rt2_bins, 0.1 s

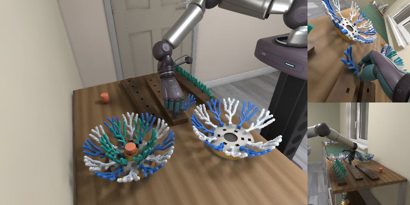R 549 -20 41, 6 0 -100, 3 100 0, 2, tips 15 35 124, 16 58 125, 7 44 74, -10 40 66, -22 39 59. Base. Camera 810 531 508, -25 -78 -57, -94 34 -6

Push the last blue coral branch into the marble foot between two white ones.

0 128 128 131 128 128 128 254 128 131 127 128 125 127 128 128 128 128 128 128 128 128 127 128 128 128
